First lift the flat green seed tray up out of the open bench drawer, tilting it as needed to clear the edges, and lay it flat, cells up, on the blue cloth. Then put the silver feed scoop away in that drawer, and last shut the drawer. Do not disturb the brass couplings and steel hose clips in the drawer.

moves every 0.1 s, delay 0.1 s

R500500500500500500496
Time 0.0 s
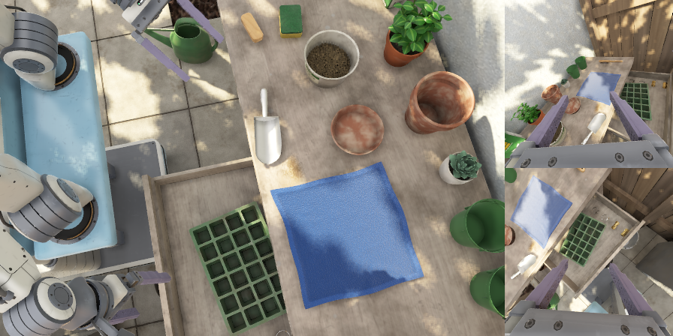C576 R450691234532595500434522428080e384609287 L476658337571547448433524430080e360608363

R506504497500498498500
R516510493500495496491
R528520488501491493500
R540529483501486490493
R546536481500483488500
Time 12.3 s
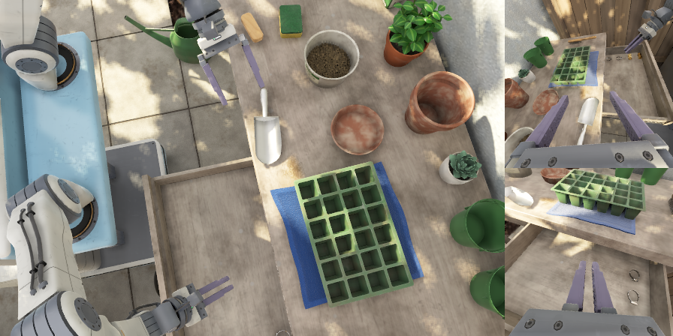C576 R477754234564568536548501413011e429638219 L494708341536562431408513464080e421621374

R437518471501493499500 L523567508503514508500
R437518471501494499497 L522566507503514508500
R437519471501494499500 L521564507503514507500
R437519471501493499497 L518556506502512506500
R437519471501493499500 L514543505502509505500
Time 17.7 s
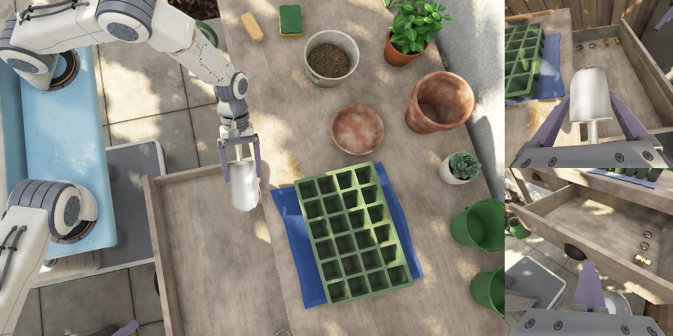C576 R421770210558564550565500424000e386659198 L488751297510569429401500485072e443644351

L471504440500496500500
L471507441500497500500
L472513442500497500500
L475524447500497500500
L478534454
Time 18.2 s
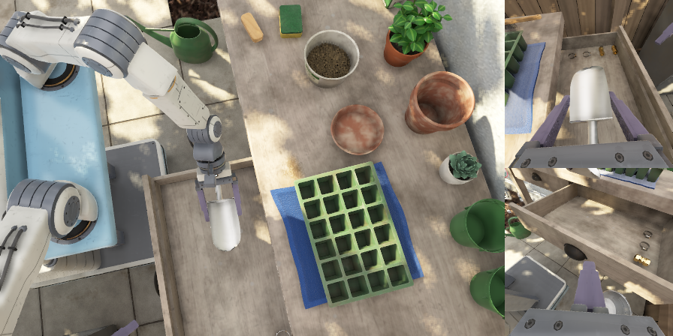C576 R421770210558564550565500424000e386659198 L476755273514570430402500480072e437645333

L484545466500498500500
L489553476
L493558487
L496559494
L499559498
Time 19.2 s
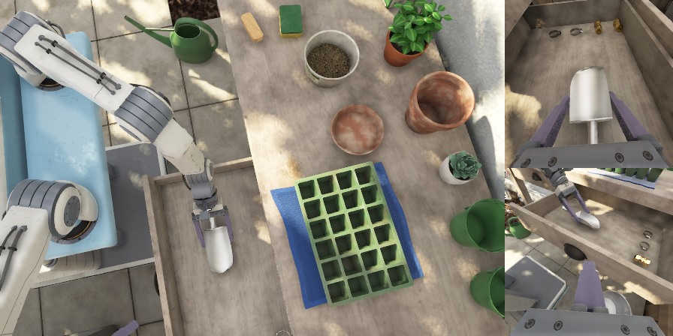C576 R421770210558564550565500424000e386659198 L471797263515570430402500479072e444682319

L500512500
hold
hold
hold
L500501500500500500510
hold
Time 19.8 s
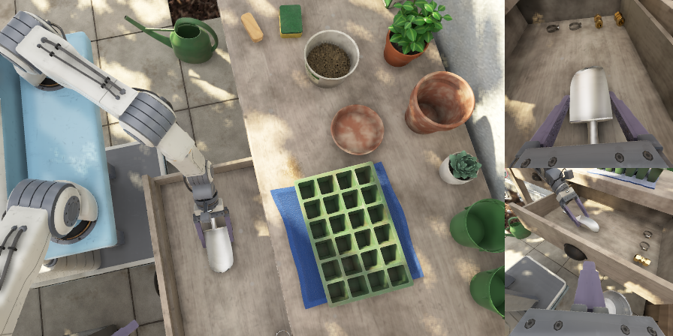C576 R421770210558564550565500424000e386659198 L471800263515569430402500479072e444685319

hold
L500499500
L500497501
L499490504
L498480508
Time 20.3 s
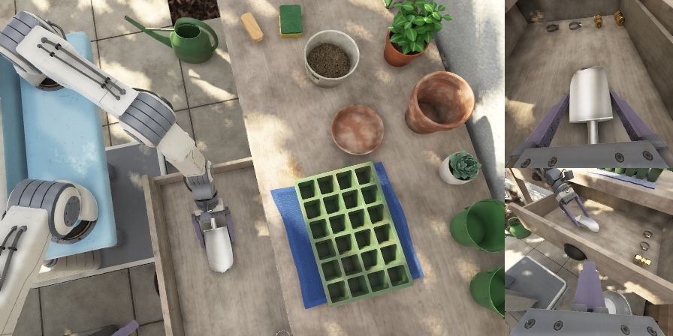C576 R421770210558564550565500424000e386659198 L471800263515569430402500479080e444684319

L496468513
R500501500 L496457517
R502509501 L495449520
R505519501 L495443520
R509533503 L496439517
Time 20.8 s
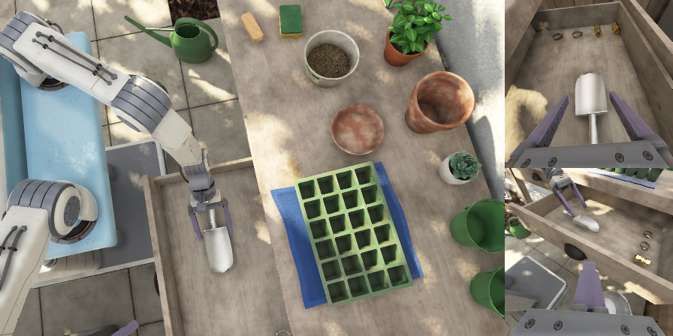C576 R421771210558564550565500424000e386659198 L470787268516569430402500478080e444671323

R512543503 L497437513
R513548503 L498438508
R512547503 L499443504
R510539503 L499454501
R507528502 L499467500
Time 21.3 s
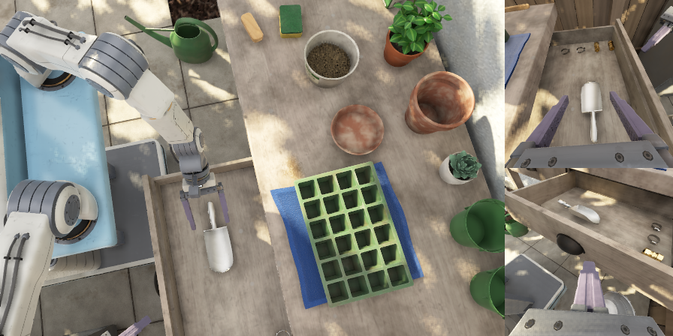C576 R426789211558564550565500424000e390678193 L469759273516569430402500478080e436644331

R504516501 L500481500
L500491500
L500497500
hold
hold
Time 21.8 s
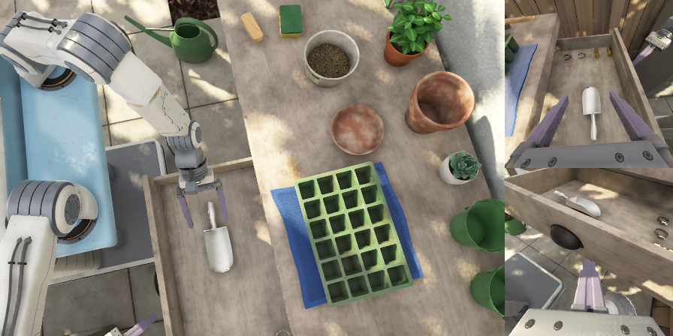C576 R428795211558564550565500424000e391682192 L469752273515569430402500478080e434641332

R508500502
R516500504
R522500506
R525500507501500499500
R531500508502500498500
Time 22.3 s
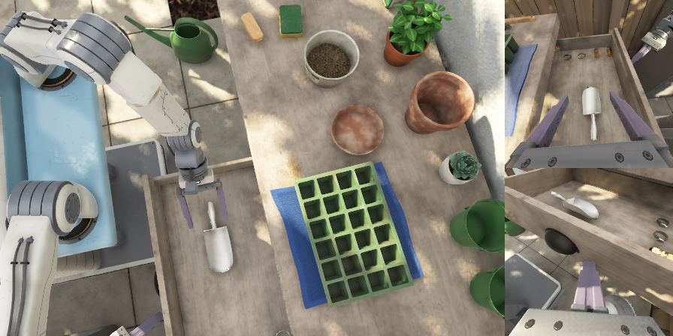C576 R434795213558564550565500424000e396681192 L469752273515569430402500479080e433641332

R539500510502500497500
R552500513503500496500
R561500515504500495500
R565500516505500494500 L500500500
R567500517505501494500
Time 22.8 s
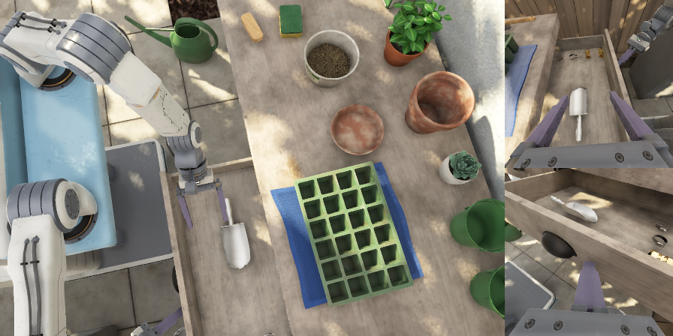C576 R452795217561559553566500425000e411684194 L469752273515569430402500478080e434641332

R567500517505501494500
R567500517505501494500
R567500517505500494500
R567500517505500494500
R568500517505500494500
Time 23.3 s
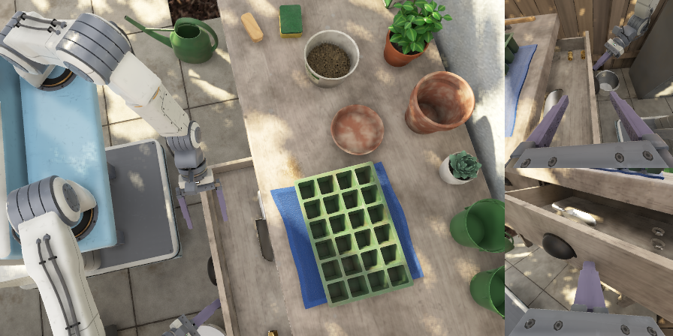C576 R478795223565551556565500424000e430691200 L468752273515569430402500478080e433641332

R568500517505501494500
R567500517505501494500 L501500501
R565500516505501495500
R561500515505500495500
R556500514504500495500
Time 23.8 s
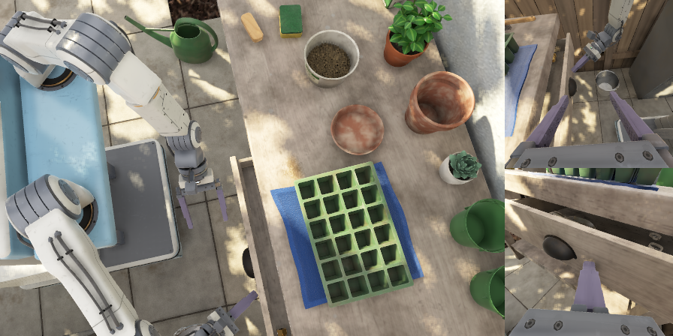C576 R504795228569542559565500424000e445699210 L469752274515569430402500479080e434641332

R550500512503500496500
R544499511
R540499510501501499500
R537500509
R532500508
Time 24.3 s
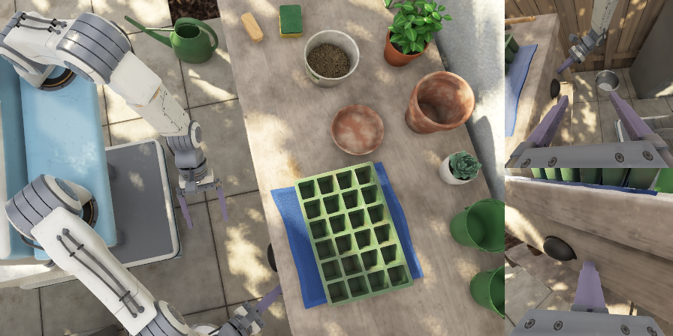C576 R520795232570538561565501424000e452705217 L469752273515569430402500479080e434641332

R527499507
R522500505
R520500505
R514500503500500499500
hold
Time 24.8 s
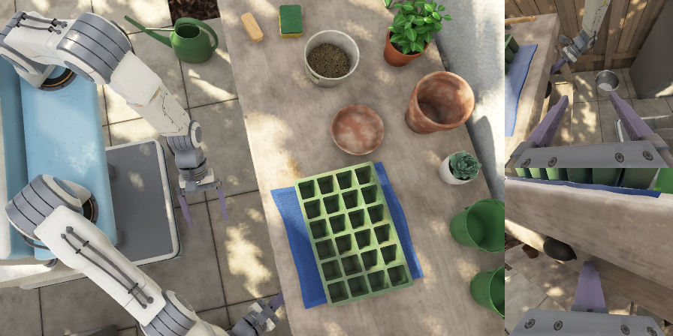C576 R529795234570538561565501424000e455709221 L469752274515569430402500478080e434641333

R504500501
hold
hold
R492500498
R478499495500500500524
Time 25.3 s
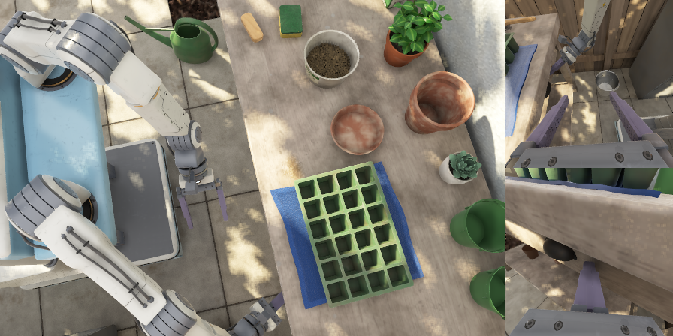C576 R529795234570537561565500424000e455709221 L469752273515569430402500479080e433641332

R459497490 L500500500
R446493486500500500540
R440490485500500500539
R440487486500500500538
R450488488
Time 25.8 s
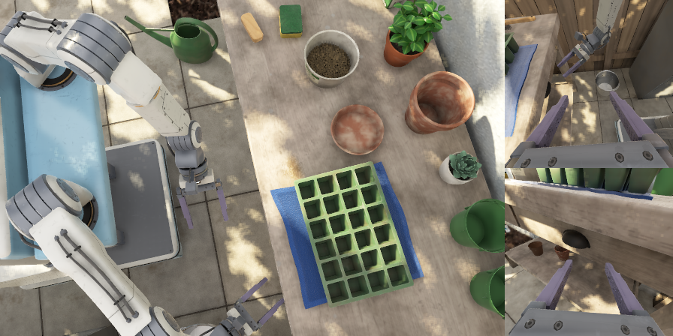C576 R508792229571537560565500424080e446700211 L469752273515569430402500479080e434641332

R462491491
R478494495
hold
hold
hold
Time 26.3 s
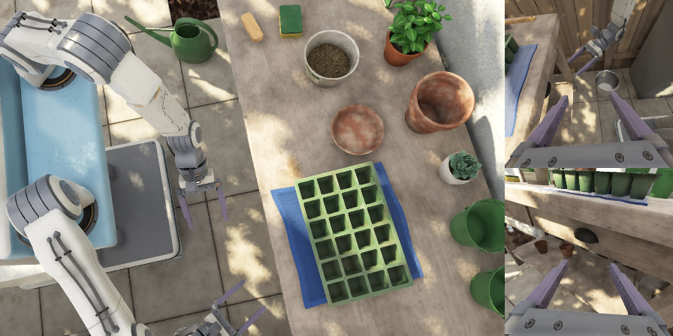C576 R498790227570537560565500424080e441696206 L469752273515569430402500479080e434641332

R500500500
hold
hold
hold
R500500500
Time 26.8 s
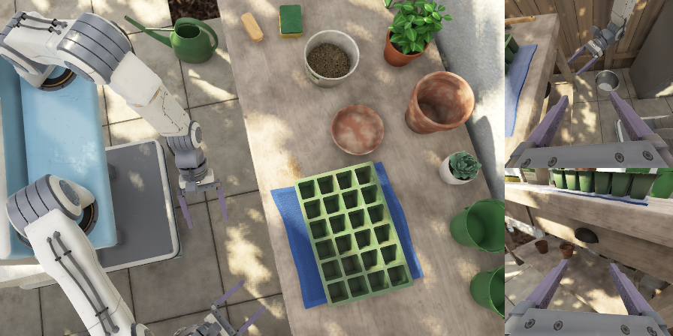C576 R498790227570537560565500424080e441696206 L469752273515569430402500479080e433641332

hold
hold
hold
hold
hold
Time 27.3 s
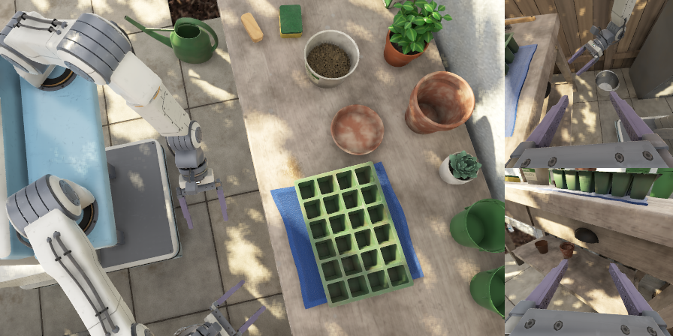C576 R498790227570537560565500424080e441696206 L469752273515569430402500479080e434641332

done
